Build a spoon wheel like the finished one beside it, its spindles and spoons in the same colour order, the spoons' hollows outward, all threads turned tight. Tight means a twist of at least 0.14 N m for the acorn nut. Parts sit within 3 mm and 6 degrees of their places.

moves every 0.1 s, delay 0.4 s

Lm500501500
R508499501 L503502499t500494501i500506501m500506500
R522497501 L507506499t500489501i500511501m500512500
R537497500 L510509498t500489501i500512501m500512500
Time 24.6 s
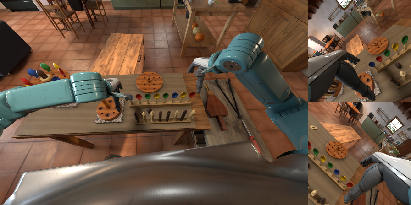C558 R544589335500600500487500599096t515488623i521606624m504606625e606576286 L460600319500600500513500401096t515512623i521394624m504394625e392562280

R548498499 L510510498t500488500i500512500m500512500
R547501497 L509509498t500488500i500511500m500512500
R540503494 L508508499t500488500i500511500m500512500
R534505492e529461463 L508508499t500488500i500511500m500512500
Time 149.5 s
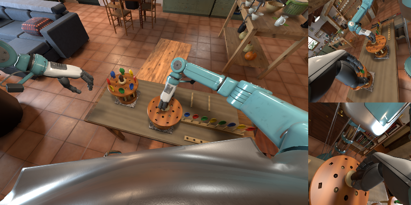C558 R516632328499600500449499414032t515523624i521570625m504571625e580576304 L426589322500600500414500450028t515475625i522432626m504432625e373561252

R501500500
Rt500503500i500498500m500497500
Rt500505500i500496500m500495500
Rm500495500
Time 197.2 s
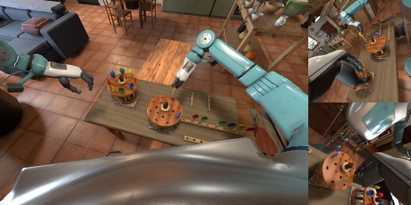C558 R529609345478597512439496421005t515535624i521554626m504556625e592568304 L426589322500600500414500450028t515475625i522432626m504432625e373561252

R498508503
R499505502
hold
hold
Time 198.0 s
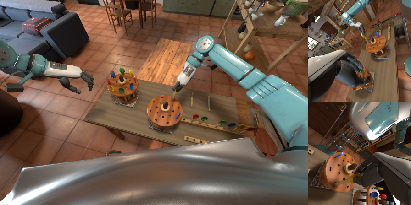C558 R531613343479597511440496420005t515535624i521554626m504556625e593569302 L426589322500600500414500450028t515475625i522432626m504432625e373561252

R498524505497497498500
R498531504497498498500
R499533502
R499532500
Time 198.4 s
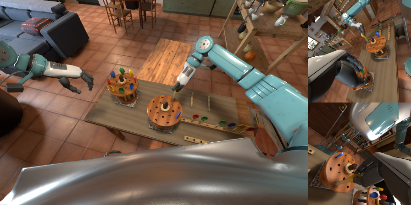C558 R531614343479597510441495420005t515535624i521554626m504556625e591570303 L426589322500600500414500450028t515475625i522432626m504432625e373561252

R500526500i499489496m501498500
R500518500
R500510500
R500506500
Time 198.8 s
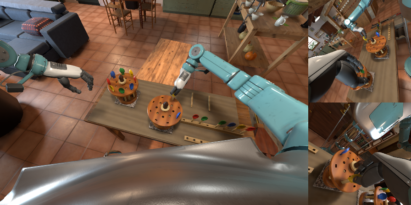C558 R530626344481598505443493418005t515535624i521554626m504556625e584573305 L426589322500600500414500450028t515475625i522432626m504432625e373561252

hold
R500501500
Rt502509497i499492496m500498499
hold
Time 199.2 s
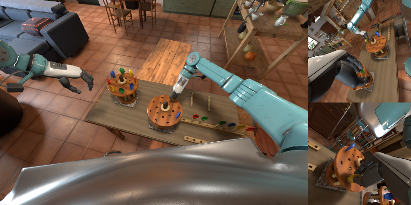C558 R530634344481598505443493418005t515535624i522554626m505556626e581575304 L426589322500600500414500450028t515475625i522432626m504432625e373561252

Rt502507498i499493497m500499499
R500500500t501503500i500498500m500499500
R500499500t500499500i500500501m500501500
Ri500501500m500502500
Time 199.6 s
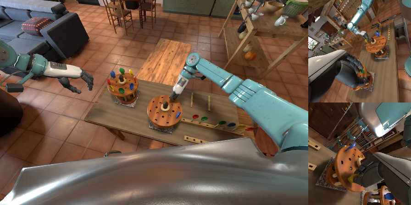C558 R530635344481598505443494418005t515535624i522554626m505556626e581576304 L426589322500600500414500450028t515475625i522432626m504432625e373561252

R500497500t500498500i500501500m500502500
R500488500i500503499m500503500e506493502
R501479500t500495500i500507500m500506500
R502480499500499500500t500493500i500511500m500508500
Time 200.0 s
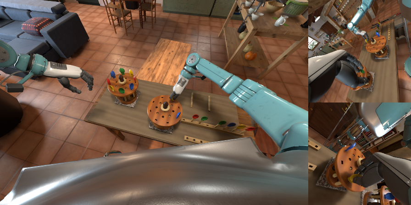C558 R530635344482598505443494418007t515534625i522555626m505556626e581576304 L426589322500600500414500450028t515475625i522432626m504432625e373562252

R505487498t500496500i500508500
R516496493501496500500
R528503487501494501500
R539509482502492501500
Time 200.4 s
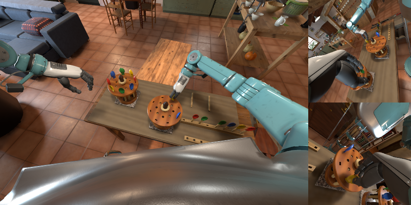C558 R530630344482598505443494418013t515531625i522558626m505560626e584573304 L426589322500600500414500450028t515475625i522432626m504432625e373562252

R545512479502490501500
R547516478502489501500
R546518478502489501500
R545521479503490501500
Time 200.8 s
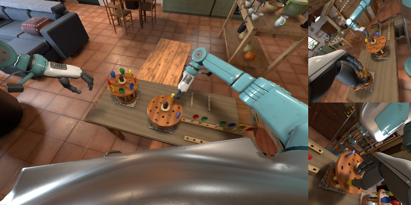C558 R537628341481598506447495415024t515527625i522566626m504566626e590573302 L426589322500600500414500450028t515475625i522432626m504432625e373562252

R544523479503490501500
R542526479502492500500
R540527481501494500500
R534524484500495500500e511497489
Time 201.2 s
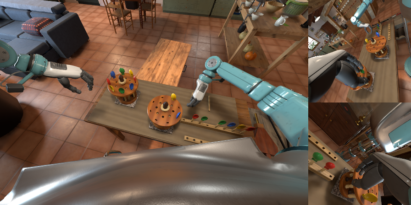C558 R556634333478597506461497408024t515527625i522566626m505566626e603573293 L426589322500600500414500450028t515475625i522432626m504432625e373562252

R526520487500497500500
R515517493
R506518497
R501519499
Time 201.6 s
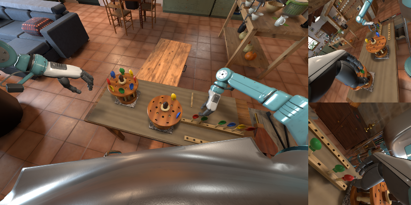C558 R574645324476597507472500404024t515527625i522566626m505566626e611573285 L426589322500600500414500450028t515475625i522432626m504432625e373562252

R499519500500499500500
R499512500
hold
hold
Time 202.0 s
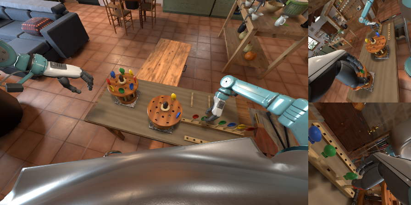C558 R581652320476597506475500403024t515527625i522566626m505566626e612573283 L426589322500600500414500450028t515475625i522432626m504432625e373561252

hold
R500501500t500507500i500494500m500494500
R500502500
Rt500507500i499494500m500494500
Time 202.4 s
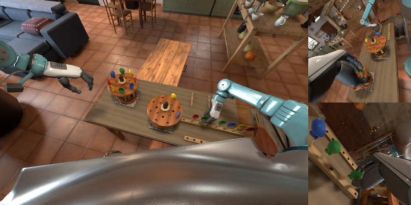C558 R581658320476597506476500403024t515527625i522566626m505566626e609576284 L426589322500600500414500450028t515475625i522432626m504432625e373561252

Rt500506500i499493500m500494500
Rt500506500i500494500m500494500
Rt500502499i500495499m500494499
Rt501505498m500498498
R500498500t501511496i499494497m500498498
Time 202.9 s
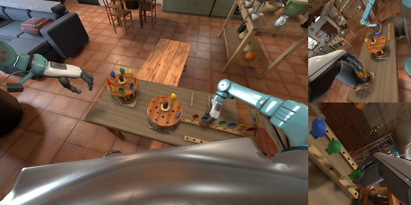C558 R581658320476597506475500403012t515533625i521561626m505561626e609576284 L426589322500600500414500450028t515475625i522432626m504432625e373561252

R500488500t502517495i499492497m500497498
R500477500i500491497
R500473500t501514495
R499475499
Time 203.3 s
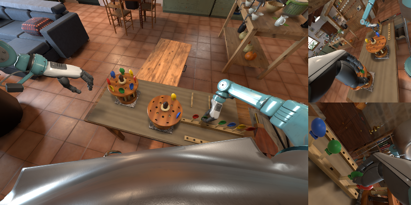C558 R581658320476597506475500403007t515534625i521556626m504556626e609576284 L426589322500600500414500450028t515475625i522432626m504432625e373561252

R493477497500499500500i499490496m500495498
R486478493500497500500
R477473488500496500500
R470467485500495500500
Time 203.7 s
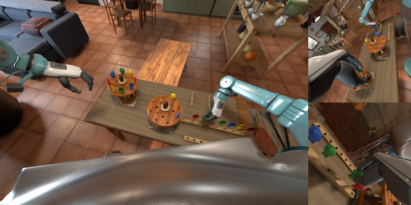C558 R581650320476597506475500403006t515537625i522557626m504557626e613573282 L426589322500600500414500450028t515475625i522432626m504432625e373561252

R466464484500494500500
R464464484499493501500
R462464486499493501500
R460465487499493501500e490499515
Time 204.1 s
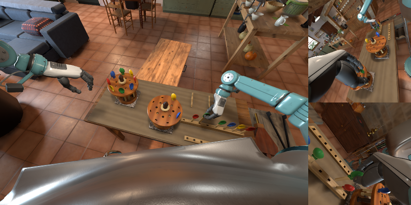C558 R575640317476597506479501402006t515536624i521556626m504557626e616569281 L426589322500600500414500450028t515475625i522432626m504432625e373561252

R458467489499492500500e484501520
R457469491499491500500
R454473494499490501500
R451478497499490501500e465500533
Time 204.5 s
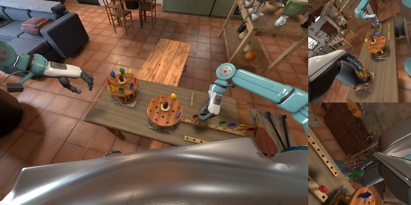C558 R560625311476597504488501401006t515536624i521556625m504557626e616567282 L426589322500600500414500450028t515475625i522432626m504432625e373561252

R450486500500491500500e461497534
R453494502500493500500e461494531
R463501502500495501500e469497521
R476503503500497501500
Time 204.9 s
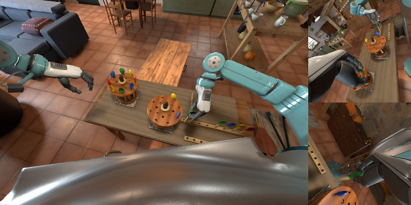C558 R542612306476597500501500400006t515536624i521556625m504557626e607569292 L426589322500600500414500450028t515475625i522432626m504432625e373562252

R489503501
hold
hold
hold
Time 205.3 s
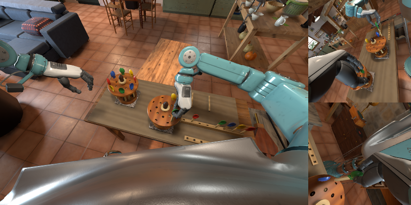C558 R523608306476597497512500401006t515536624i521556625m504557626e591567305 L426589322500600500414500450028t515475625i522432626m504432625e373561252

R499503499
R499505497
R499506498t503514496i499491497
R500505500
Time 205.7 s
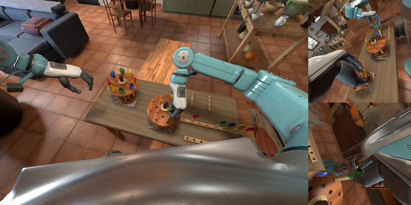C558 R520609307475597496513500401006t515536624i521556625m504557626e588567306 L426589322500600500414500450028t515475625i522432626m504432625e373561252

R500507501
R501508500
R501506500499500500500
hold
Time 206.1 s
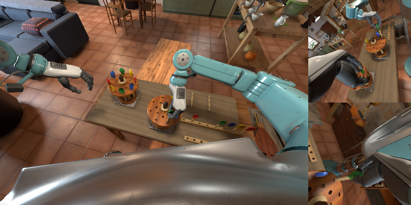C558 R519610306475597497513500401006t515536624i521556626m504557626e588568305 L426589322500600500414500450028t515475625i522432626m504432625e373561252

hold
hold
R500507501500501500500
R500516502499502500500
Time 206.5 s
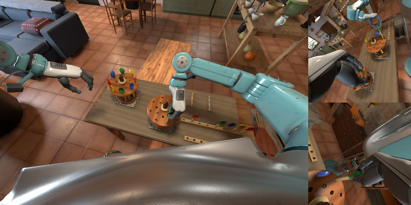C558 R520613306475597496513499401006t515536625i521557626m504557626e588569305 L426589322500600500414500450028t515475625i522432626m504432625e373561252

R500525501
R500531501499501501500
R500533501
R500532500500500500500
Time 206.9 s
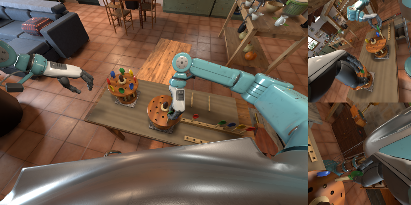C558 R520614307475597496513499401006t515536625i521557626m504557626e588570305 L426589322500600500414500450028t515475625i522432626m504432625e373561252

R500525500
R500518500
R500511500
R501506500
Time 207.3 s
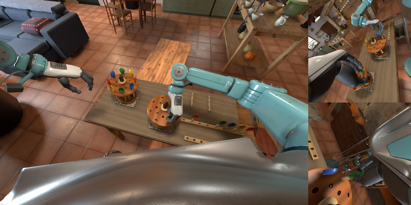C558 R519626307474597494511497401006t515536625i521557626m504557626e587574302 L426589322500600500414500450028t515475625i522432626m504432625e373561252

hold
Rt501514495i499490496
hold
hold
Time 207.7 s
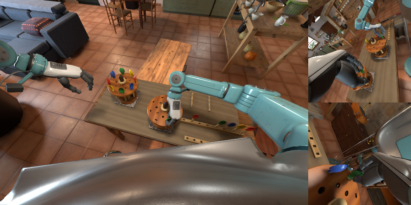C558 R519635307475597494511497401006t515536625i521557626m504557626e585578301 L426589322500600500414500450028t515475625i522432626m504432625e373561252

Rt501507498i500495499m500497499
R500499500t501500500i501500500m500499500
Rt500499500i500501500m500501500
R500497500t500499500i500502500m500502500
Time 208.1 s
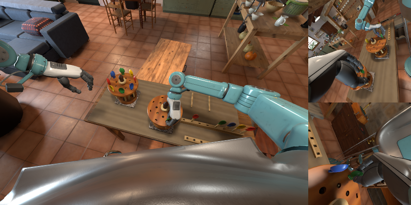C558 R520635307475597495511497401006t515536625i521557626m504557626e585578301 L426589322500600500414500450028t515475625i522432626m504432625e373561252

R500488500t500499500i499502500m500503500
R500479500t500498500i500503500m500503500
R501479500t500493500i500508500m500508500e505489505
R505485500500501499500i500507499m500506499
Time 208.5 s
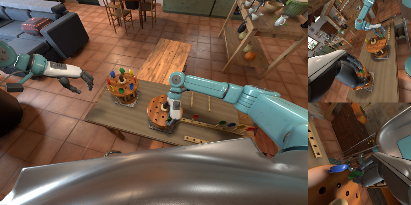C558 R520635307475597495511497401008t515535625i522558626m504558626e586578301 L426589322500600500414500450028t515475625i522432626m504432625e373561252

R517490501500502497500
R529493501500503495500i500501500
R541494500501504493500
R549495500501505493500
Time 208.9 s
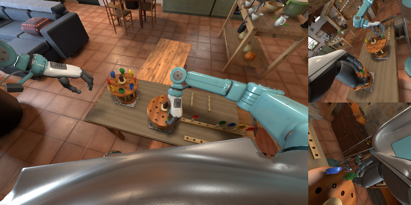C558 R520628307475597495511498401016t515532625i521562626m504563626e587575302 L426589322500600500414500450028t515475625i522432626m504432625e373561252

R553497501500505493500
R553501501500504494500
R552505501500503494500
R552508501500503494500
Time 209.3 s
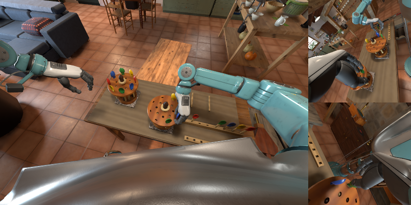C558 R531625307481598497507498400024t515527625i521567626m504566625e595571300 L426589322500600500414500450028t515475625i522432626m504432625e373561252

R552509501500504494500
R551510501500505493500
R551512501500505492500
R551513501500505491500
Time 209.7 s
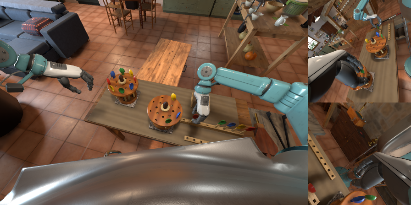C558 R554625308490599498500498400024t515527625i521566626m504566625e609565292 L426589322500600500414500450028t515475625i522432626m504432625e373561252

R550514501500505491500e511490489
R550515500500505492500
R550516499500504493500
R550517499499504493500
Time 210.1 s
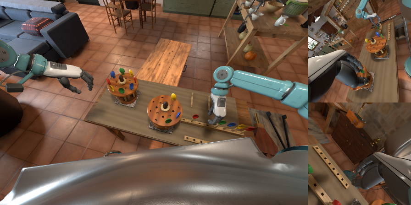C558 R576629308499600498493498400024t515527625i521566626m504566625e618561284 L426589322500600500414500450028t515475625i522432626m504432625e373561252

R549518499499504493500
R549519499500504494500
R548520498500504494500
R547519498500503494500
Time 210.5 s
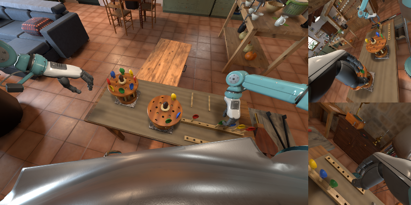C558 R598636308511599498486499401024t515527625i521566626m504566625e622558279 L426589322500600500414500450028t515475625i522432626m504432625e373561252

R540516498499502495500
R530514499500502497500
R516515499500501498500
R507517500
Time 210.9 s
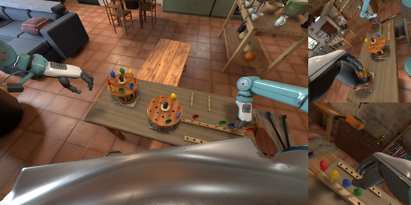C558 R620644308519598496480500402024t515527625i521566626m504566625e622559278 L426589322500600500414500450028t515475625i522432626m504432625e373561252

R501519500
R500518500
R500511500
R500504500
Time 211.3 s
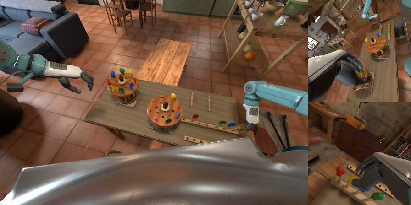C558 R633650307523597494477500403024t515527625i521566626m504566625e620563279 L426589322500600500414500450028t515475625i522432626m504432625e373561252

hold
R499500500
Rt500505500i500496500m500498501
R500501500t500507500i500494500m500496501
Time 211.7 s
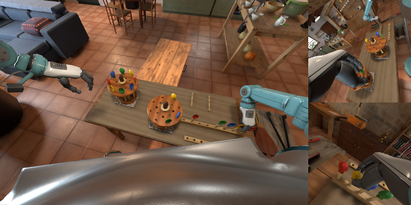C558 R634657307524597494477500403024t515527625i521566626m504566625e616568281 L426589322500600500414500450028t515475625i522432626m504432625e373561252

R500501500500501500500t500507500i500493500m500495500
R499501499t500506499i500493499m500494499
R499501499t500506499i500493499m500494499
Rt500505500i500494500m500495500
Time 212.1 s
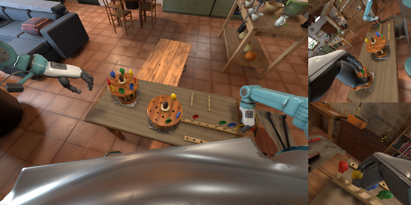C558 R633657307524597494477500403020t515530625i521564626m504565626e616568281 L426589322500600500414500450028t515475625i522432626m504432625e373561252

R500501500t500501500i500499500m500501500
Rt501506498i499497498m500500499
R500499500t501511496i499494497m500498499
R500488500t501514495i499491497m500496499
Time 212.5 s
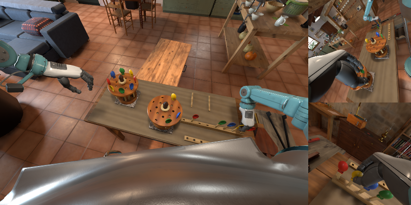C558 R633658307524597494476500403008t515535625i521557626m504559625e616568281 L426589322500600500414500450028t515475625i522432626m504432625e373561252

R500477500t501512496i500491497
R500473500t502513496i500490497m500495498
R499477499
R494483497500501500500e509485495
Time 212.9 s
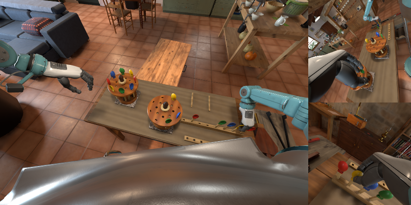C558 R633657307524597494476500403007t515537624i521557625m504559625e616568281 L426589322500600500414500450028t515475625i522432626m504432625e373561252

R486488494500503500500
R472489490500505500500
R461488487499507500500
R453487488499507500500
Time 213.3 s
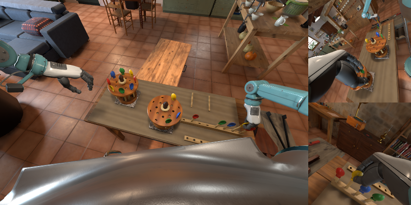C558 R633647306524597494476500403006t515536624i522557626m504558625e621562278 L426589322500600500414500450028t515475625i522432626m504432625e373561252

R448488492500506501500
R447488495500505501500
R447487496499504501500
R448485496499503501500
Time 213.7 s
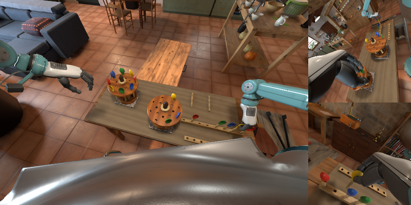C558 R620642302524597492469500405006t515536625i522556626m504558625e624557275 L426589322500600500414500450028t515475625i522432626m504432625e373562252

R448484495500503501500
R449482494500504500500
R449481494500504500500e490505514
R450481493499504500500e488506516
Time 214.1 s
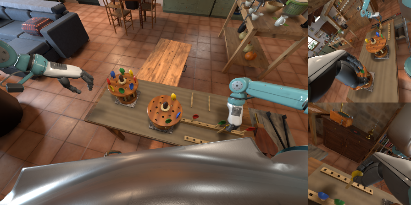C558 R597637299523597491463500407006t515536625i522556626m504558625e624558276 L426589322500600500414500450028t515475625i522432626m504432625e373562252

R450480493499504501500e486507517
R450480494500504501500
R450480495500504501500
R449480496500504500500
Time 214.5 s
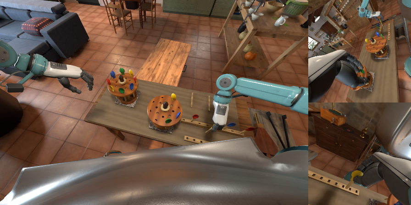C558 R576629297523597490458501409006t515536625i522556626m504558625e621560280 L426589322500600500414500450028t515475625i522432626m504432625e373562252

R449481497499504500500
R449481499500504501500
R449482501500504501500
R449483505500504501500
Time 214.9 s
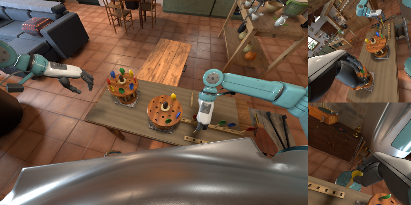C558 R554620294522597489453500412006t515536625i522556626m504558625e613564288 L426589322500600500414500450028t515475625i522432626m504432625e373562252

R449485510500504500500e458502525
R450488516500503500500e456498524
R453491523500503501500
R458495529500503501500
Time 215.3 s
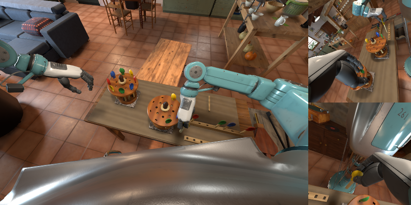C558 R532612294521597487449500414006t515536625i522556626m504558625e600568298 L426589322500600500414500450028t515475625i522432626m504432625e373562252

R464499532500504501500
R476503525500505500500
R488505516501505500500
R496504508501504501500
